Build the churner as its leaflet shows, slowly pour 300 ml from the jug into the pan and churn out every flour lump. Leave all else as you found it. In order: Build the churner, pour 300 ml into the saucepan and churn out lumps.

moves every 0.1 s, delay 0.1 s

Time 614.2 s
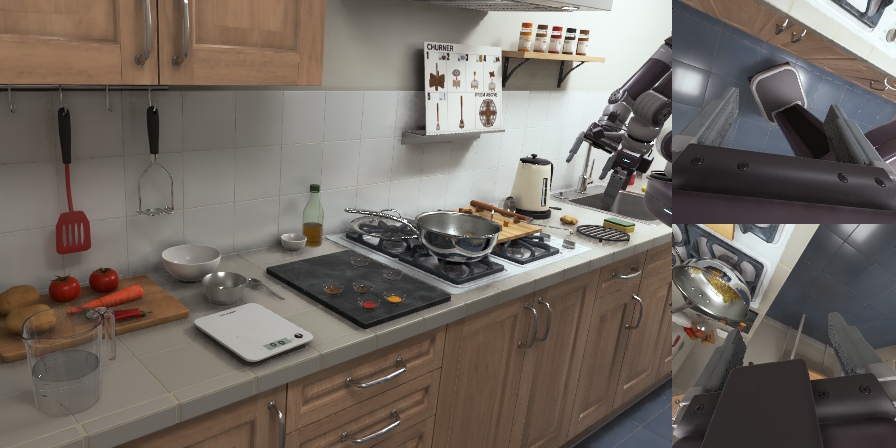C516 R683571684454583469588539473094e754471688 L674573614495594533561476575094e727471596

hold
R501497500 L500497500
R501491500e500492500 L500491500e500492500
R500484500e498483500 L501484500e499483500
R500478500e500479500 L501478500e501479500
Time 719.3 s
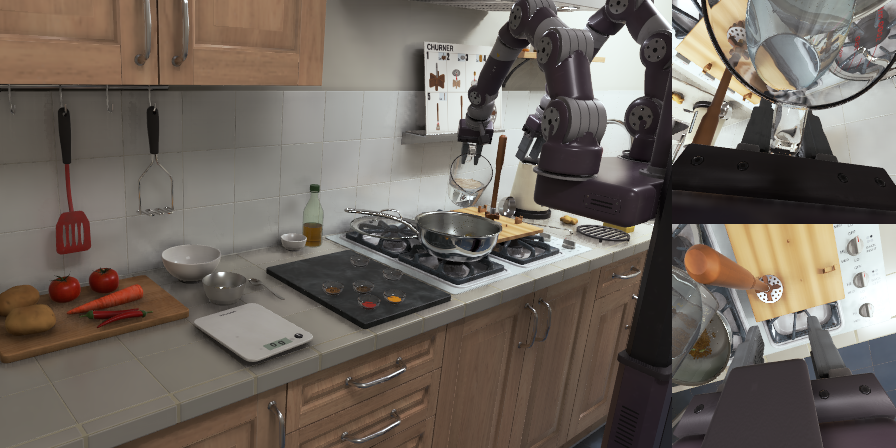C516 R648569708481593530585500553050e681460654 L603572698505589546401500513026e612474622

hold
hold
hold
L500498497501500500500
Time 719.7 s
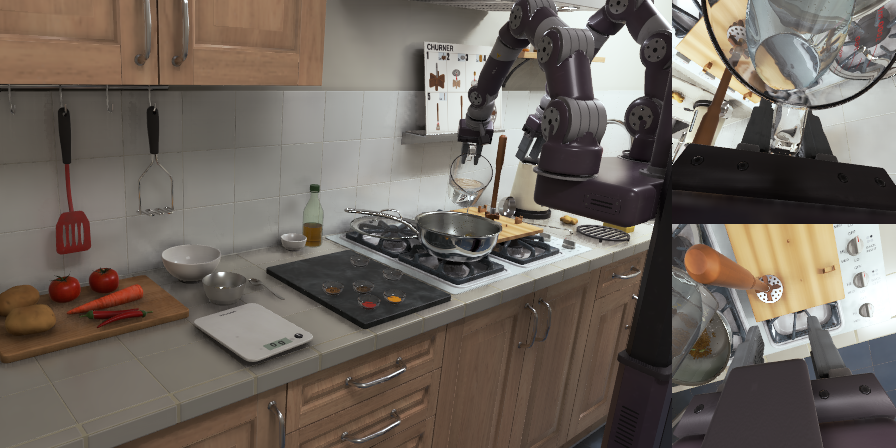C516 R648569708481593530585500553050e681460654 L603572698506588547401500513026e612474621

hold
L500497497
hold
hold
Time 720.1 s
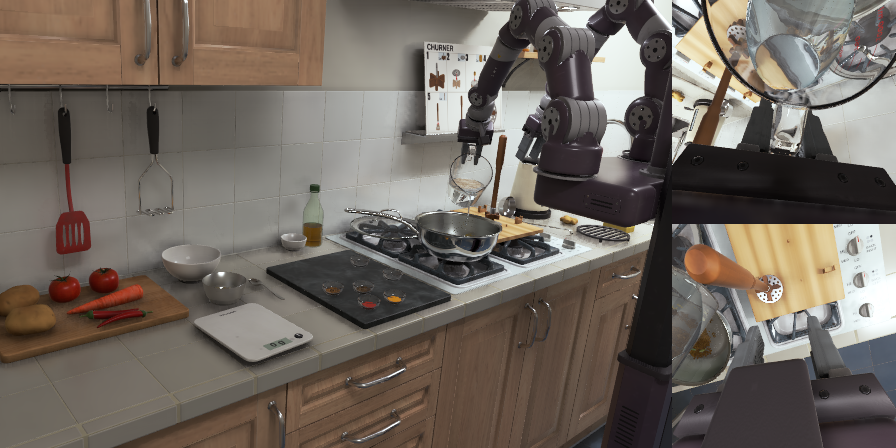C516 R648569708481593530585500553050e681460654 L603572698506588548401500513026e612474621

L500497497501500500500
hold
hold
hold
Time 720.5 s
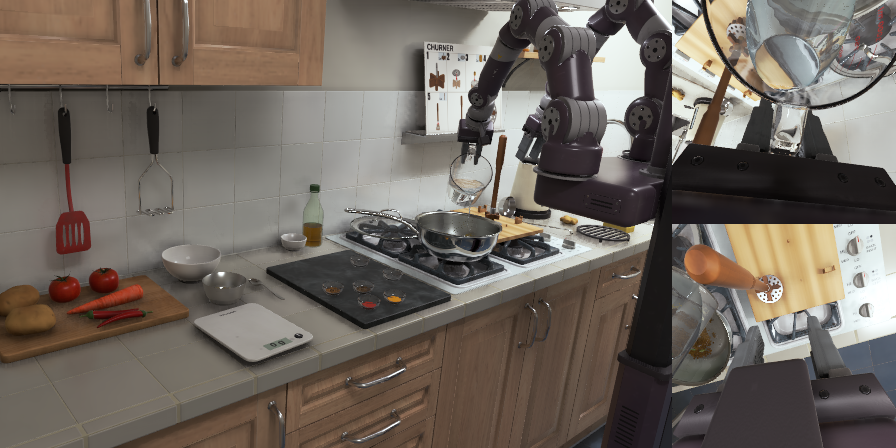C516 R648569708481593530585500553050e681460654 L603572698506587549401499513026e612474620

L501498497501500500500
hold
hold
hold
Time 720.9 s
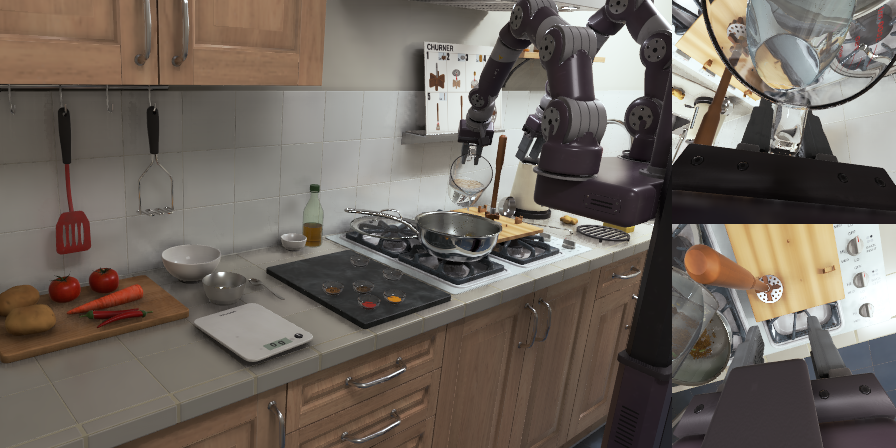C516 R648569708481593530585500553050e681460654 L603572697506587550401499513026e612474620

L500498497501500500500
hold
hold
hold
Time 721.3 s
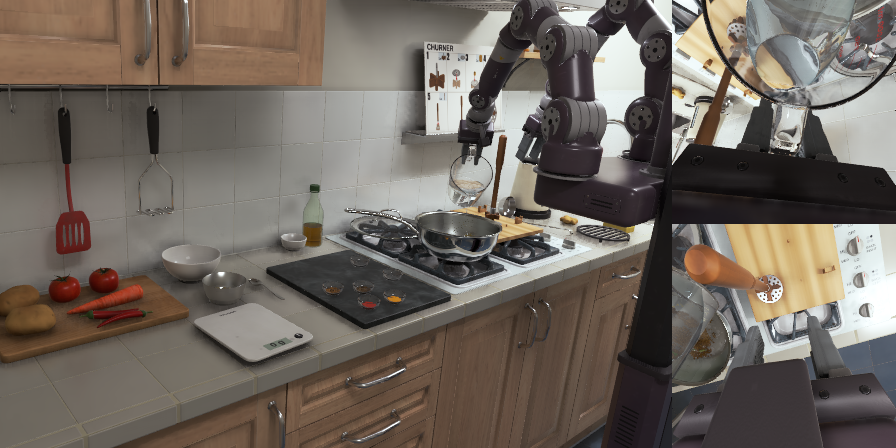C516 R648569708481593530585500553050e681460654 L603572697506586550401499513026e612474619

L500497497501500500500
hold
hold
hold
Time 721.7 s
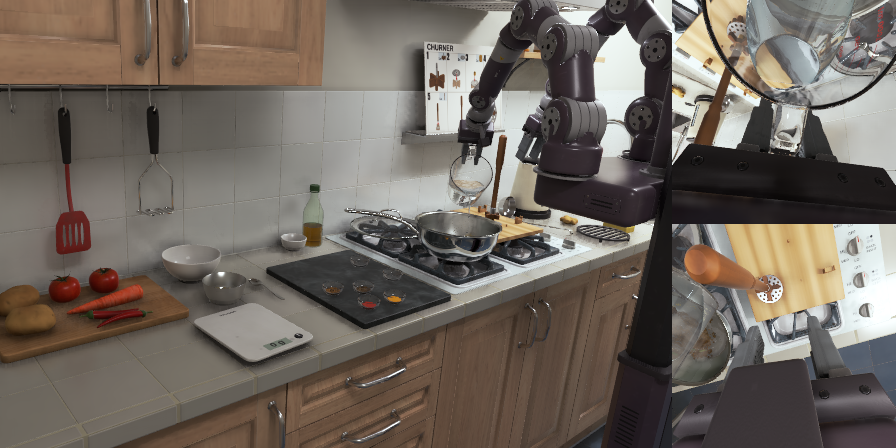C516 R648569708481593530585500553050e681460654 L603572697506586551401499513026e612474619

L500498498501500500500
hold
hold
hold
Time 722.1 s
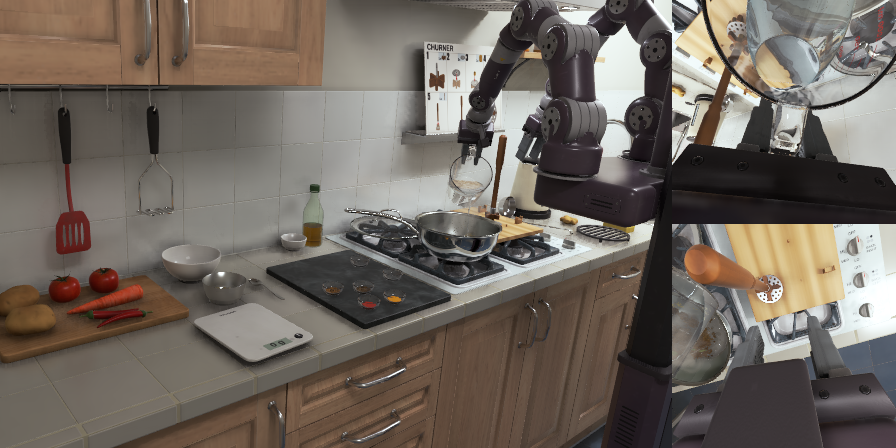C516 R648569708481593530585500553050e681460654 L603572697506585552401499513026e612475618

L501498497501500500500
hold
L500497496
hold
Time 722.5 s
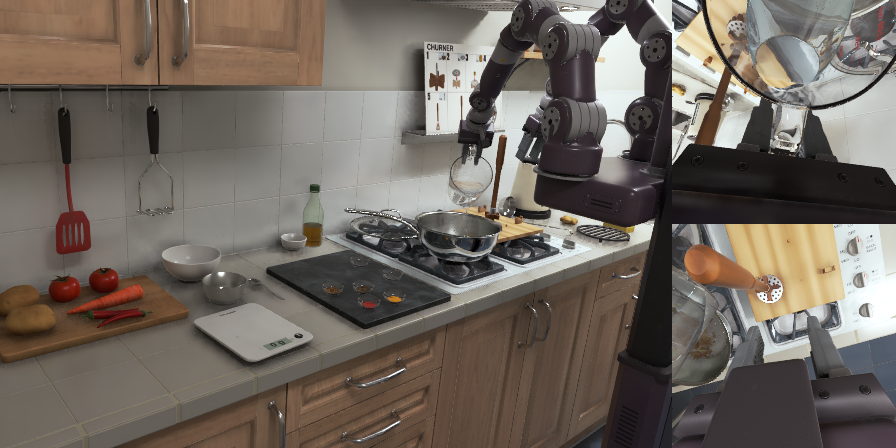C516 R648569708481593530585500553050e681460654 L603572697506585552401499513026e612475618

L500498498501500499500
L500498498
hold
L501497497501500501500
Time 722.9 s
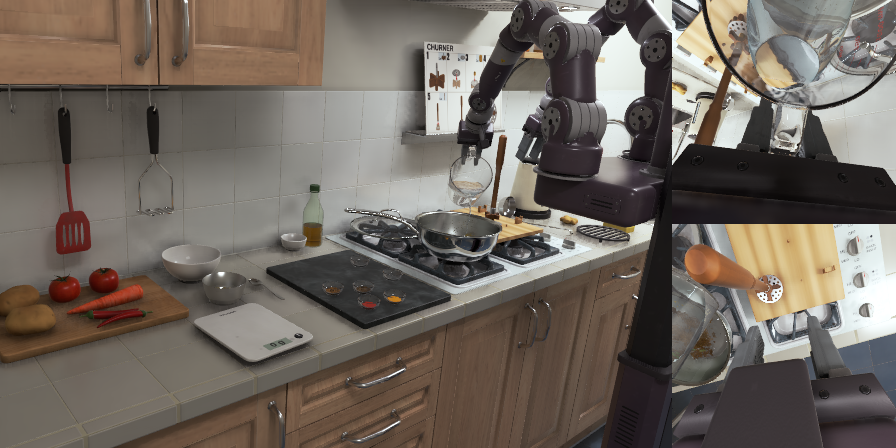C516 R648569708481593530585500553050e681460654 L603572697507584553401500513026e612475617

L501498497
hold
hold
hold
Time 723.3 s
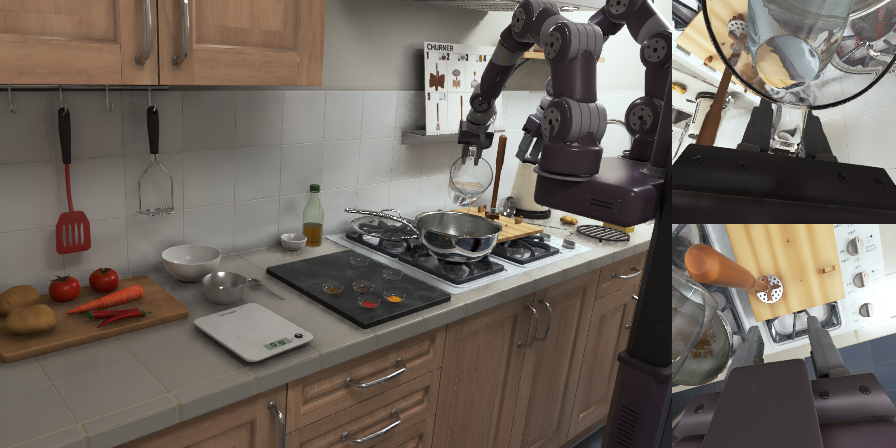C516 R648569708481593530585500553050e681460654 L603572696506584554401499513026e612475616

hold
hold
hold
hold
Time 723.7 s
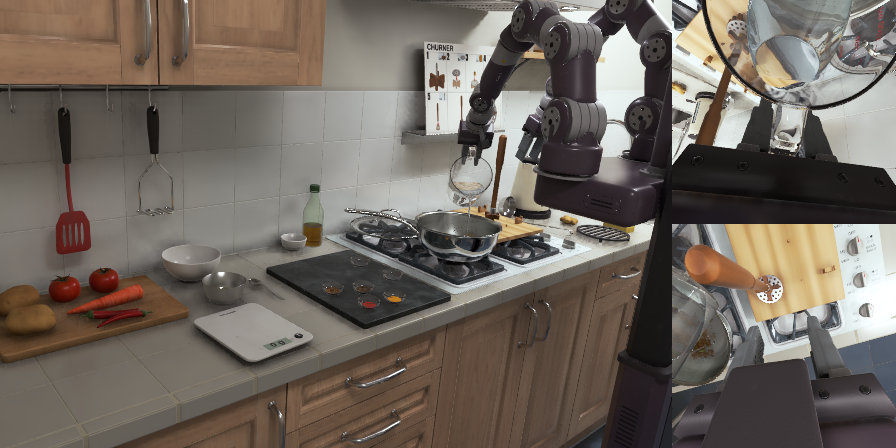C516 R648569708481593530585500553050e681460654 L603572696506584554401499513026e612475616

hold
hold
L500498497501500500500
hold
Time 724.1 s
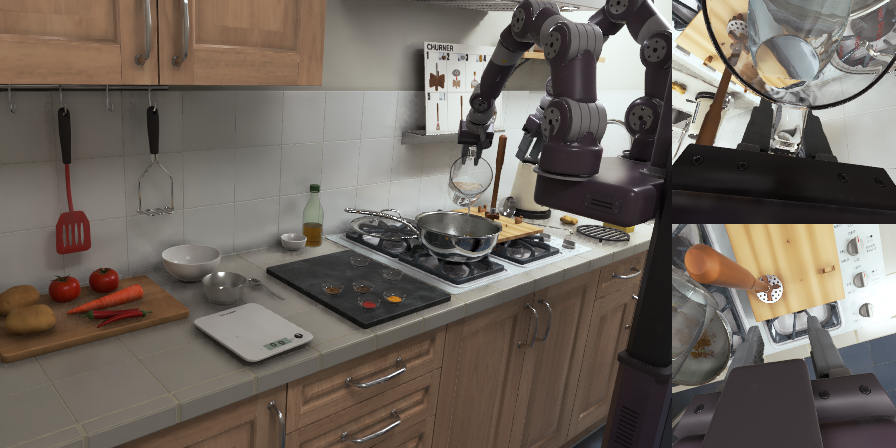C516 R648569708481593530585500553050e681460654 L603572696506584554401499513026e612475616

hold
hold
L501498497501500500500
hold
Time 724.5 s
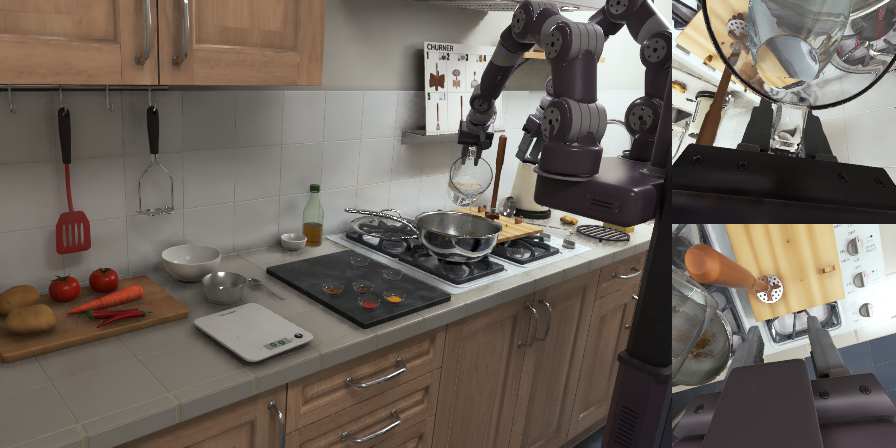C516 R648569708481593530585500553050e681460654 L603572696506584555401499513026e612476616

hold
L500498497
L500498498501500499500
hold
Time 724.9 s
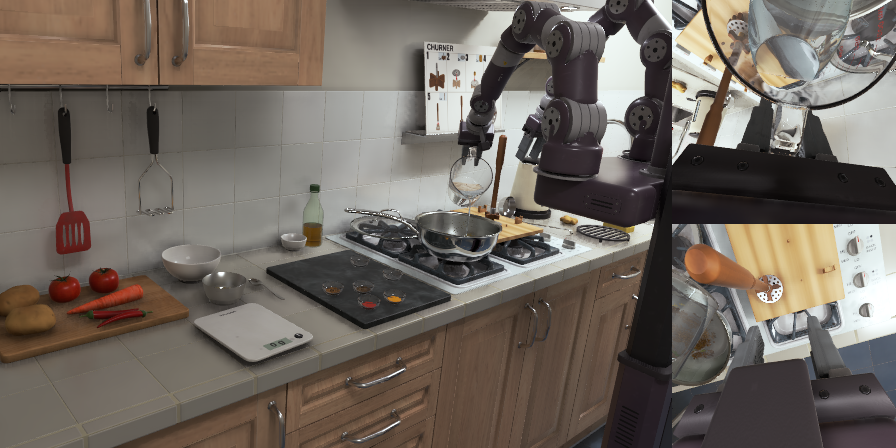C516 R648569708481593530585500553050e681460654 L603572696507583555401500513026e612476615

L500498497
L500498497501500501500
L500498497
hold
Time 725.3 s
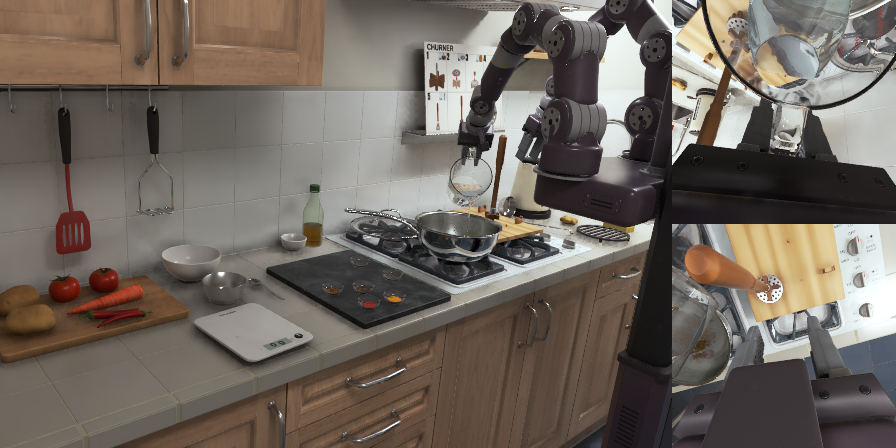C516 R648569708481593530585500553050e681460654 L603572696507582557401499512026e612477614

hold
L500498497501500500500
hold
hold
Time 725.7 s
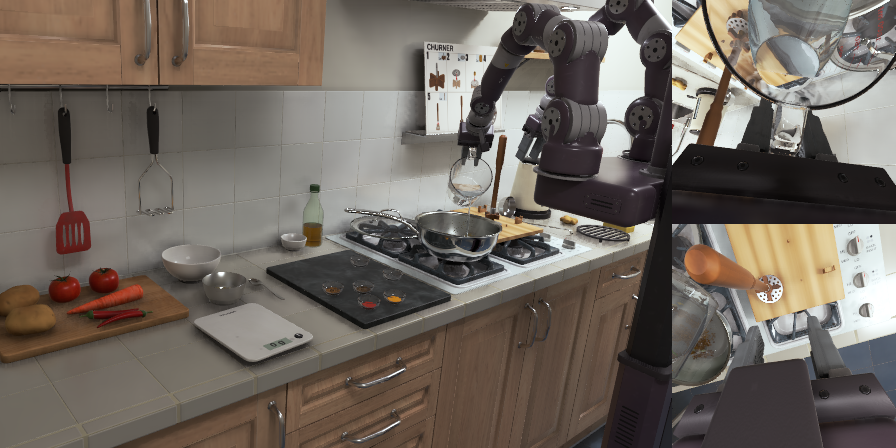C516 R648569708481593530585500553050e681460654 L603572695507582557401499512026e612477613

hold
L501498498501500499500
hold
L500498497
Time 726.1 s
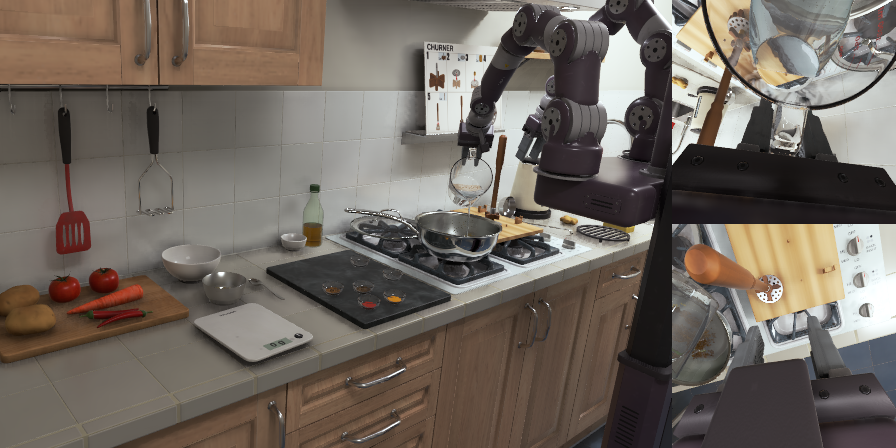C516 R648569708481593530585500553050e681460654 L603572695507581558401500513026e612478613

hold
L500498497501500500500
hold
hold
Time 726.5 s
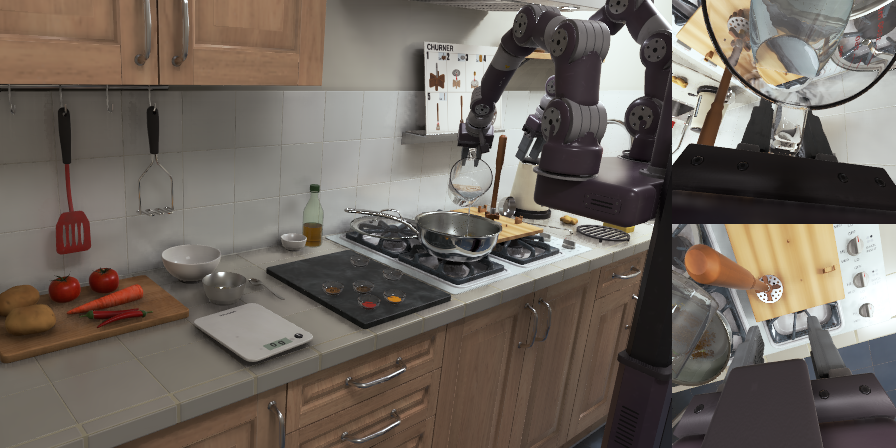C516 R648569708481593530585500553050e681460654 L603572695507581558401500513026e612478612

L501498498501500500500
hold
L500498497
hold
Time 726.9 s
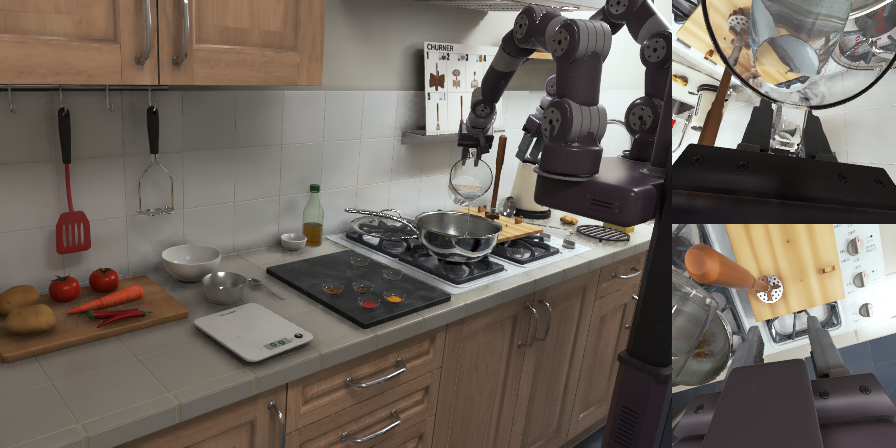C516 R648569708481593530585500553050e681460654 L603572695508580559401500512026e612479611

L500498497501500500500
hold
L501498498501500500500
L501498498
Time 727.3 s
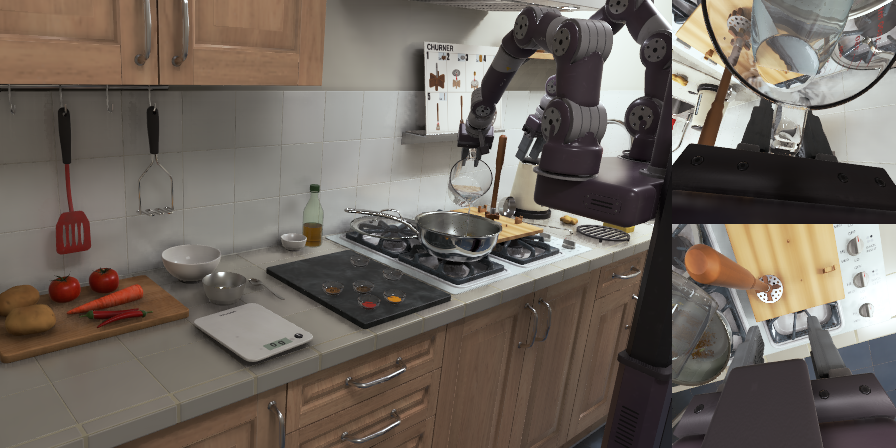C516 R648569708481593530585500553050e681460654 L603572695508580560401500512026e612479611

hold
L500498497501500500500
hold
hold
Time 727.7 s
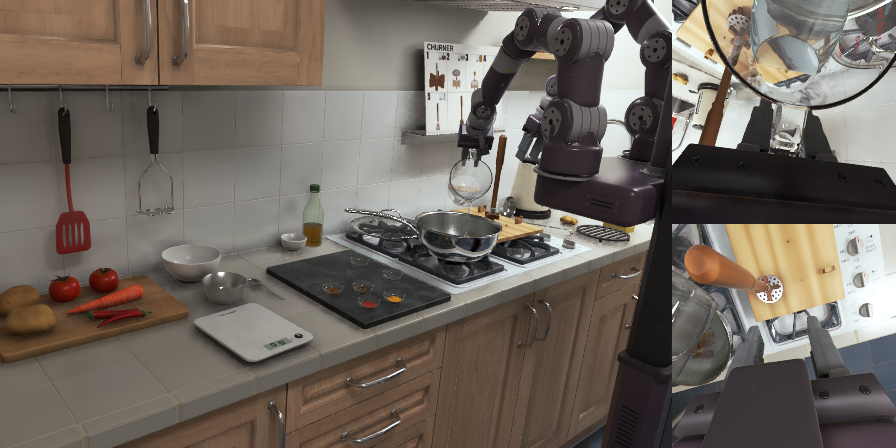C516 R648569708481593530585500553050e681460654 L603572694508579561401500513026e612480610

hold
L501499498501500500500
hold
L500498497
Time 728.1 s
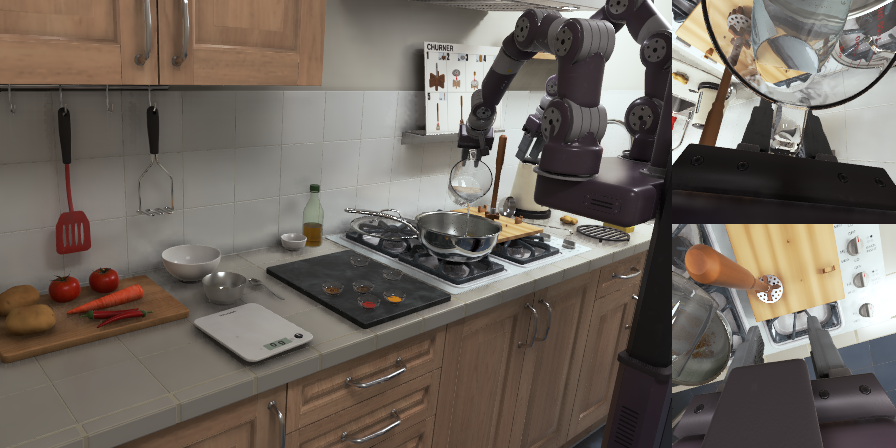C516 R648569708481593530585500553050e681460654 L603573694508579561401500513026e613480609

hold
L500498497501500500500
hold
L501498498501500500500
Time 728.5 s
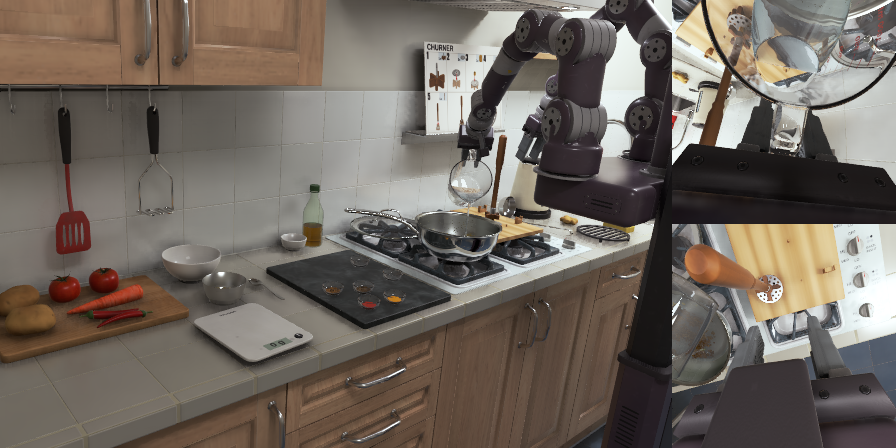C516 R648569708481593530585500553050e681460654 L603573694508578562401500513026e613481608

L501498498
hold
L500498498501500500500
Le499501499
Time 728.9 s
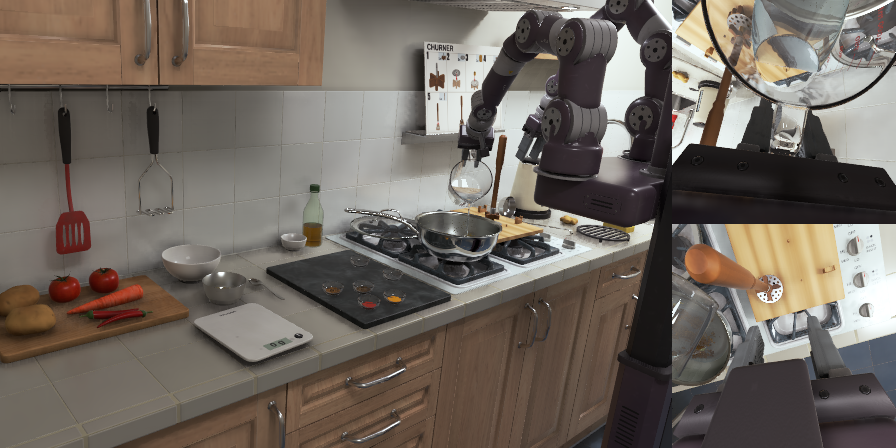C516 R648569708481593530585500553050e681460654 L603573694508578562401500513026e613481608

L500499497
hold
L501498497501500500500
hold
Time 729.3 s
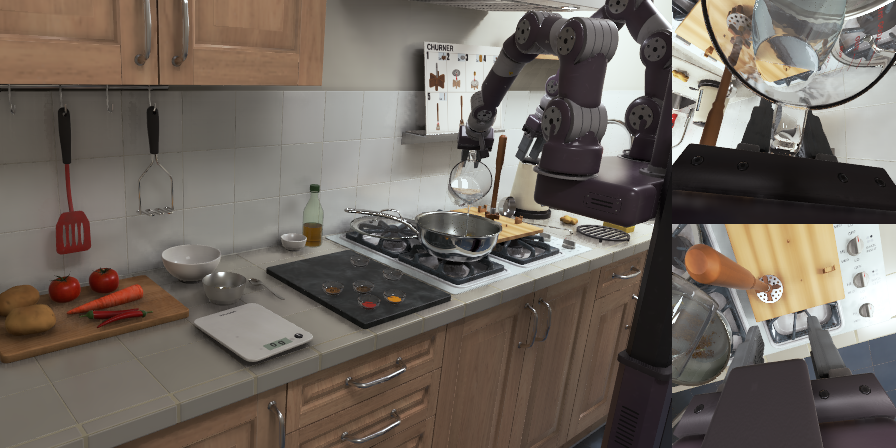C516 R648569708481593530585500553050e681460655 L603573694508577563401500513026e613482607

hold
L500498498501500500500
L500499498
hold
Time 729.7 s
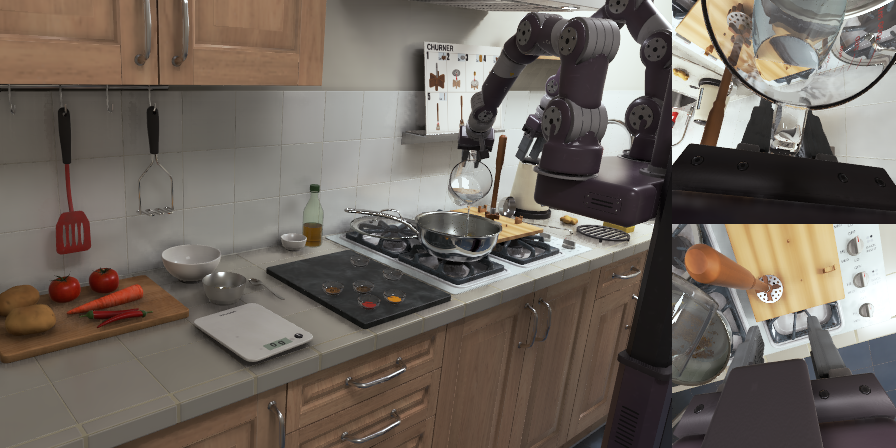C516 R648569708481593530585500553050e681460655 L603573693508576564401500513026e613483606

L500498498501500500500
hold
L501498497
hold
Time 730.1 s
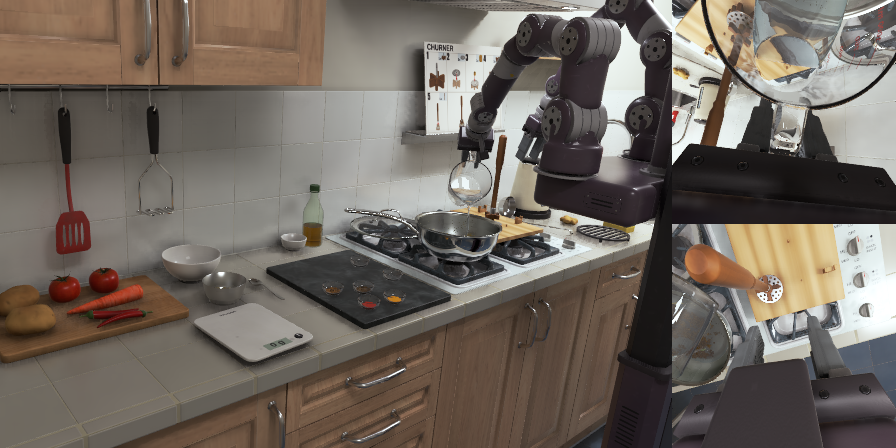C516 R648569708481593530585500553050e681460655 L603573693508576565401500513026e613483606

L500498498501500500500
L500498498
L500499497
L500499497501500500500
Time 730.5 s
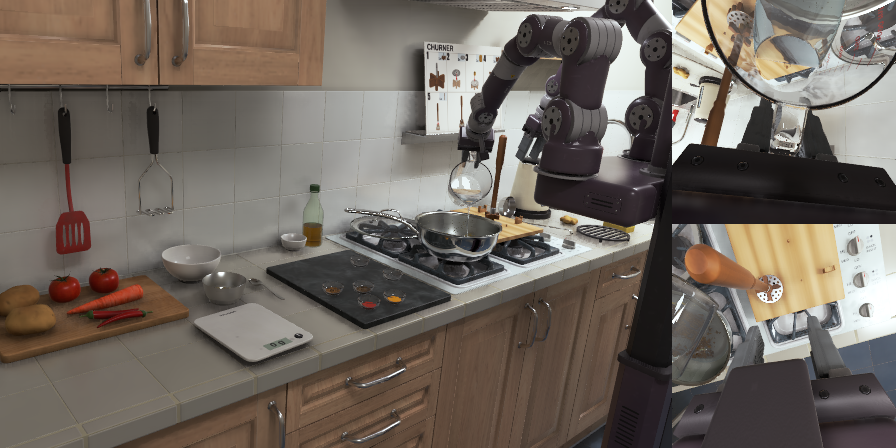C516 R648569708481593530585500553050e681460655 L603573693508575565401500513026e613484605

hold
hold
L501499498
L501499498501500500500
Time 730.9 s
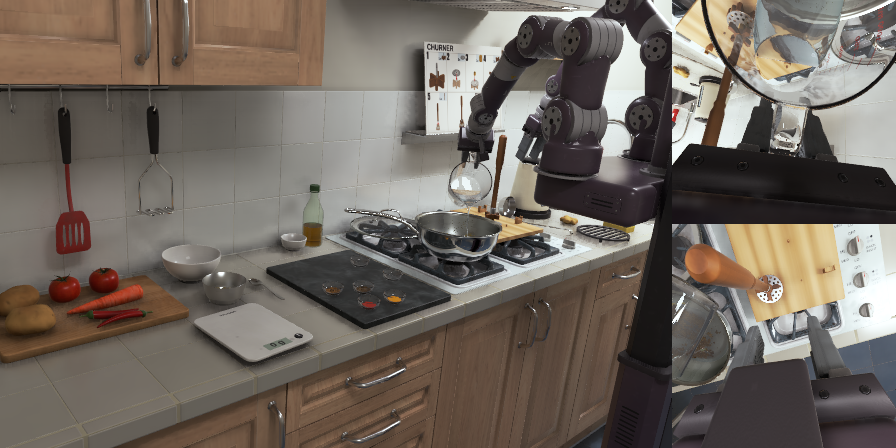C516 R648569708481593530585500553050e681460655 L602573693508575566401500513026e613484604

hold
L500499497501500500500
hold
L500498498501500500500
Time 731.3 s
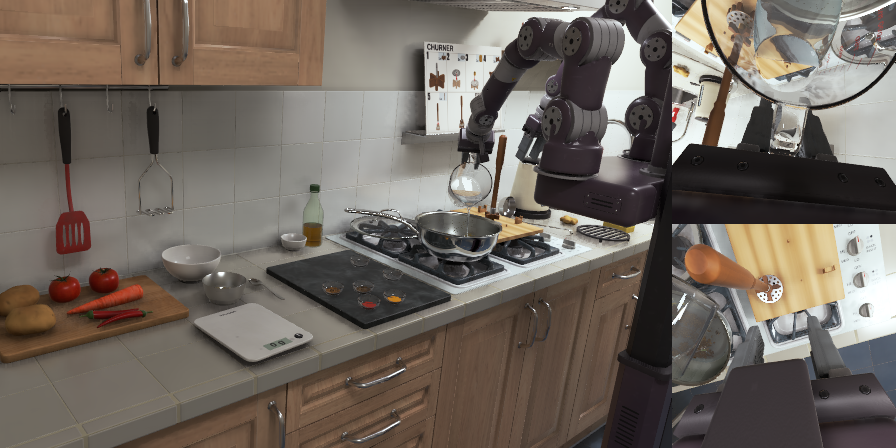C516 R648569708481593530585500553050e681460655 L603574692508574567401500513026e613485603

hold
L501498498501500500500
hold
hold
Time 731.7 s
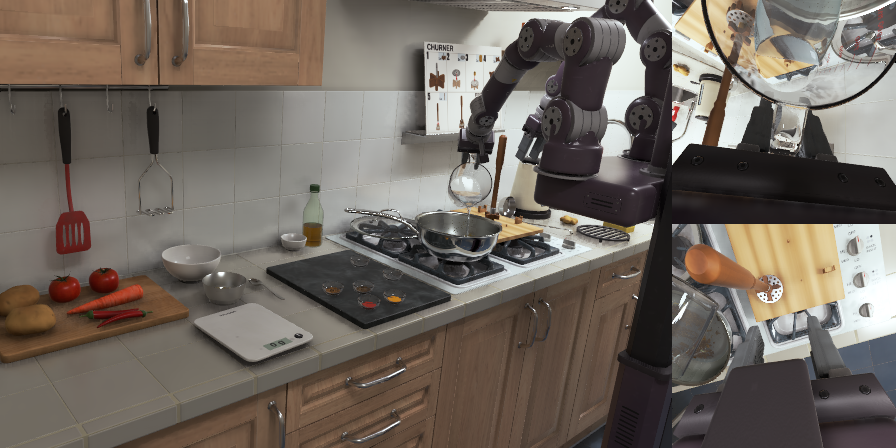C516 R648569708481593530585500553050e681460655 L603573692508573568401500513026e614486603

L500499498
L500499498501500500500
hold
hold
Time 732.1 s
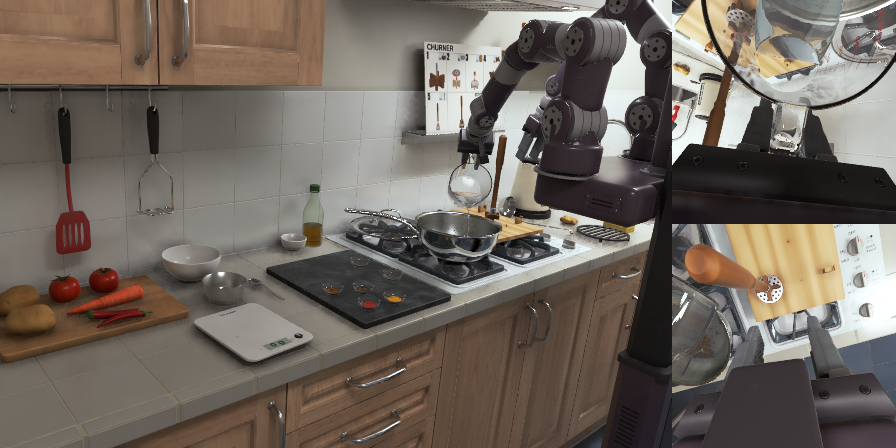C516 R648569708481593530585500553050e681460655 L602574692508573568401500513026e614486602

hold
hold
hold
hold
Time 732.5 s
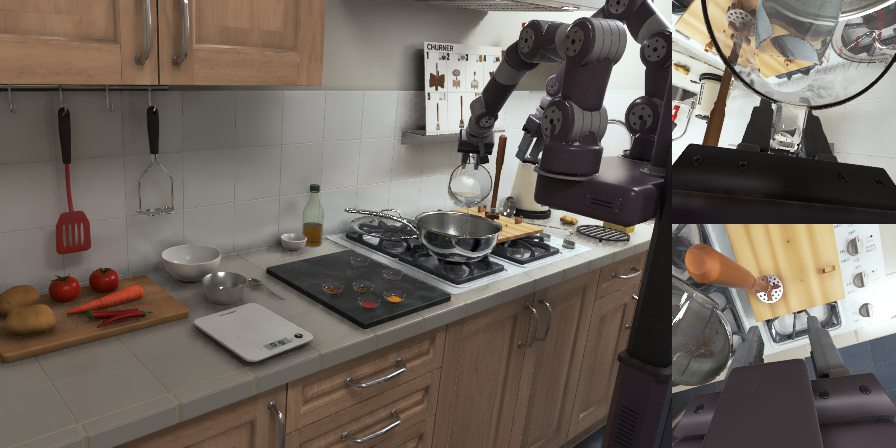C516 R648569708481593530585500553050e681460655 L602573692508573568401500513026e614486602

L501498499
hold
hold
hold
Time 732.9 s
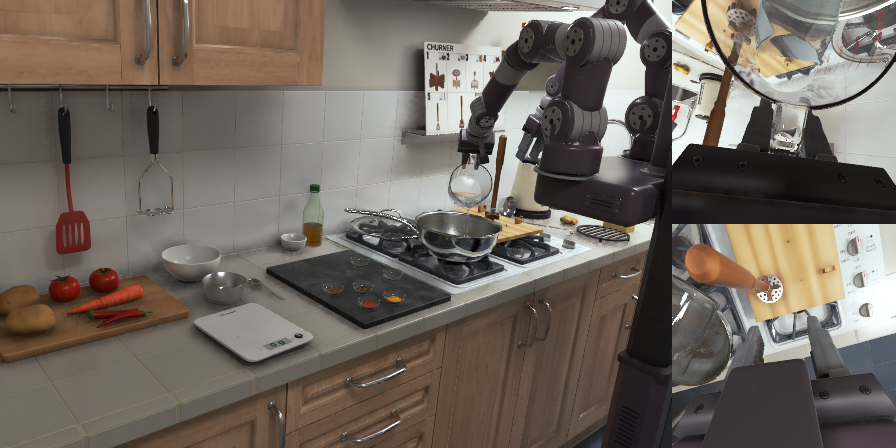C516 R648569708481593530585500553050e681460655 L603573692508573568401500513026e614486602

hold
hold
L501496504494500500500
L501495509488500501500
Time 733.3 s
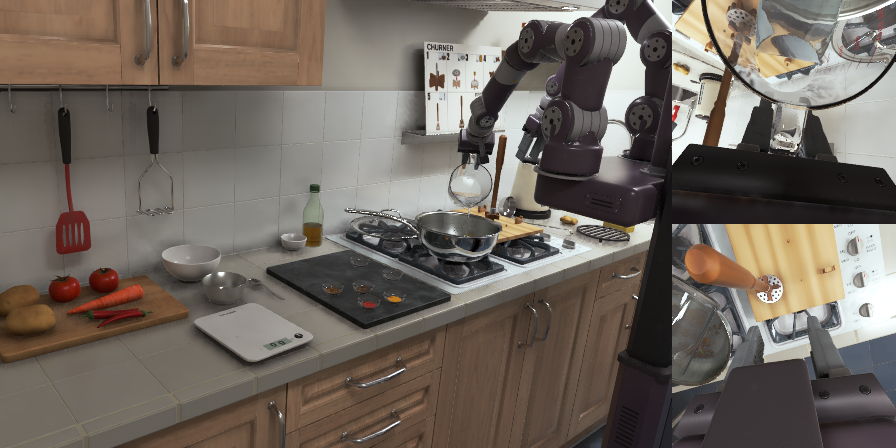C516 R648569708481593530585500553050e681460655 L603573692508574567401500513026e614486602

L501496512486500501500
L502496514486500501500
L503498514485501501500
L504503513481501501500
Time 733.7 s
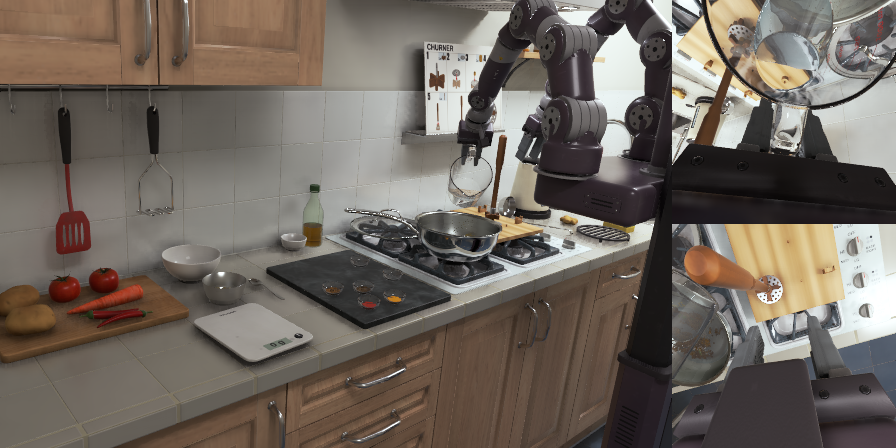C516 R648569709481593530585500553050e681460655 L603573698507588547401501513026e611474619

L498503506479500502500
L489497492481500503500
L482492477484502503500
L479490464488503502500
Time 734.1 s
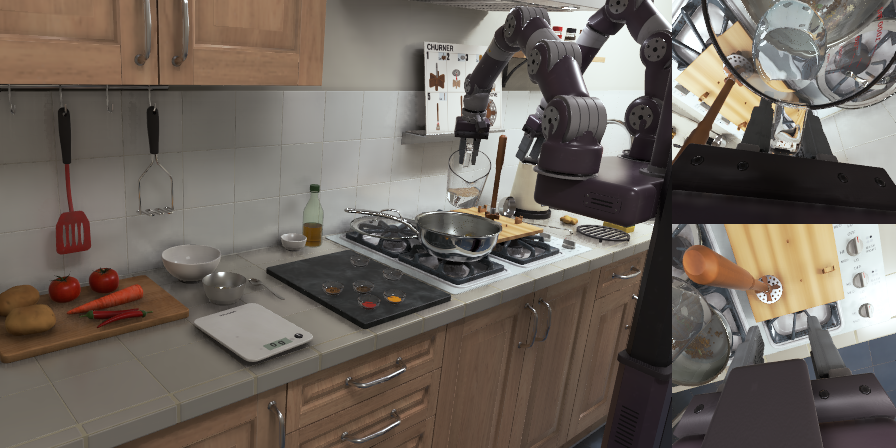C516 R648569708481593530585500553050e681460654 L601573697502599517401500514026e612478630

L479490455492503501500
L479491451494503501500
L481492451494503500500
L481493451494503500500
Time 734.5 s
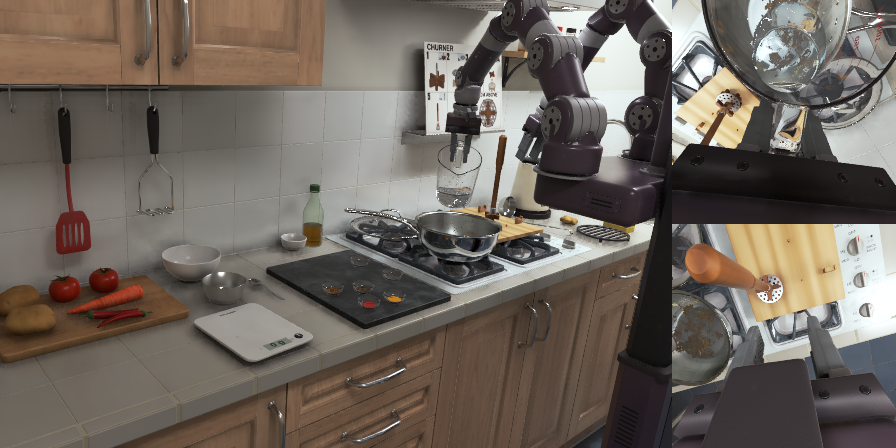C516 R648569708481593530585500553050e681460655 L590570679500600506402499519026e608472624

L480494453495503501500
L477495454495503501500
L474495456496504500500
L471497458497504500500
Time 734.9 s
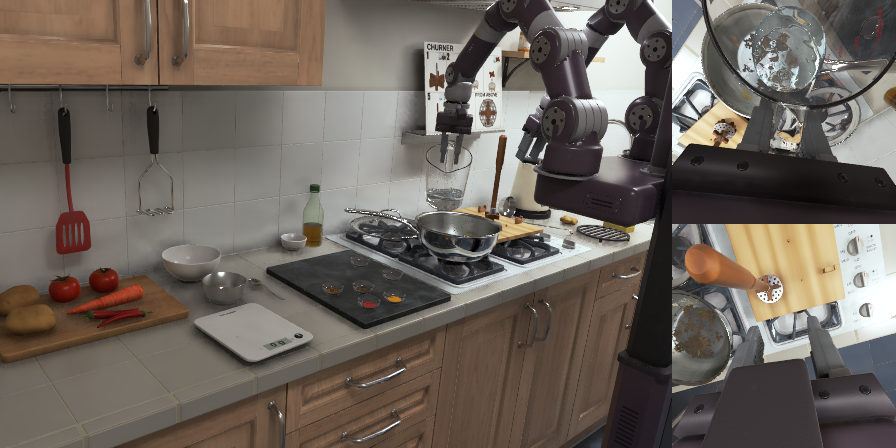C516 R648569708481593530585500553050e681460655 L580568661499600500403499523026e603465614

L469498459498503500500
L468498461499503500500
L468499462499504500500
L468500462498504501500
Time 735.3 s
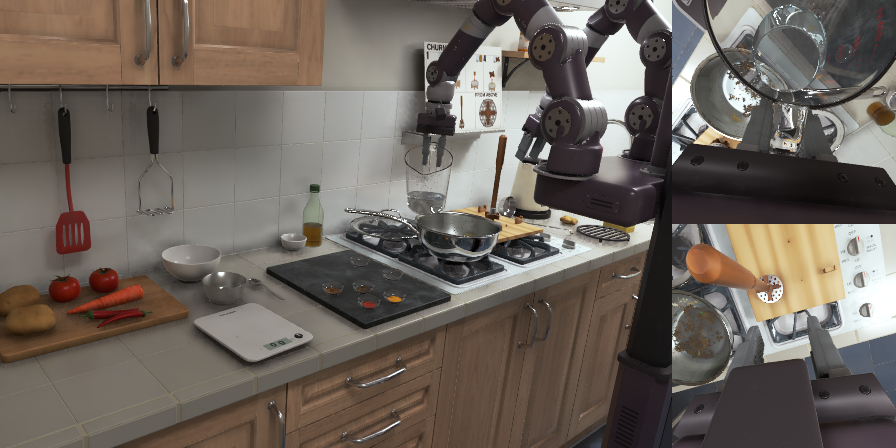C516 R647569708481593530585500553050e681460655 L565567645500600500404500529026e597463606

L468502462498504501500
L469505462497503501500
L470509460496503501500
L473513460495504502500
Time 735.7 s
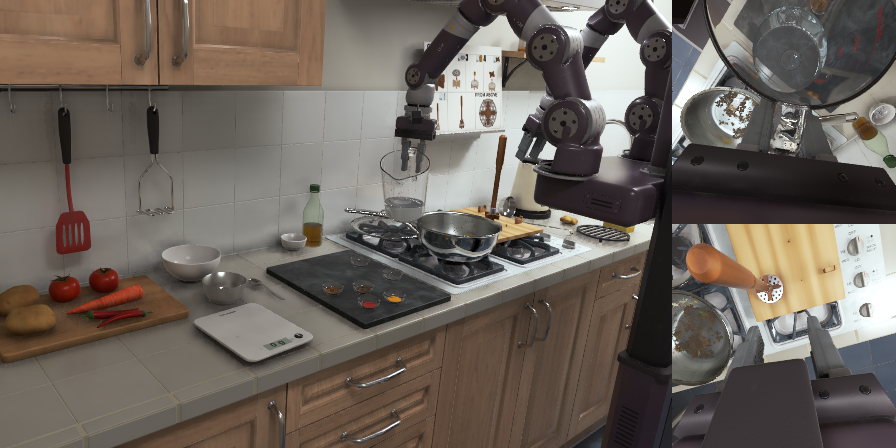C516 R647569708481593530585500553050e681460655 L549570629499600497406500534026e589463599

L474516460494503502500
L475517461493503502500
L476519461493503502500
L477519462494503503500
